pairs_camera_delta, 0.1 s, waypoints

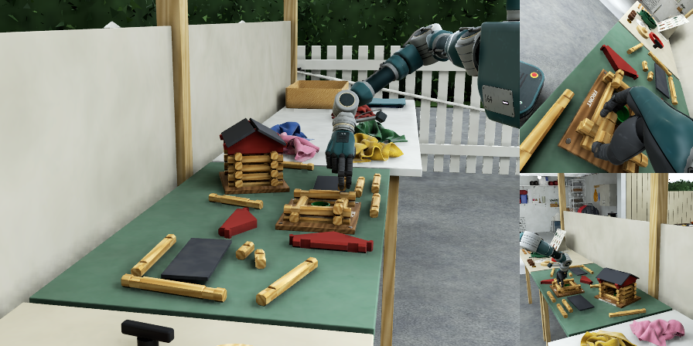R 237 23 1800, 1 97 24, -21 23 -95, 47, tips 15 15 124, 23 71 124, 6 85 126, -10 43 56, -22 42 51. Base. Camera 524, -1 -97 -23

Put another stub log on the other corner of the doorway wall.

position x=+4 y=+7 z=+3 rotation rx=-0.6 ry=-1.6 rz=+0.4 grip=-14 thumb thumb_x=+0 thumb_y=+19 thumb_z=-4 index index_x=+0 index_y=-1 index_z=+1 middle middle_x=+0 middle_y=-19 middle_z=-4 ring ring_x=+0 ring_y=+0 ring_z=+0 little little_x=+0 little_y=+0 little_z=+0
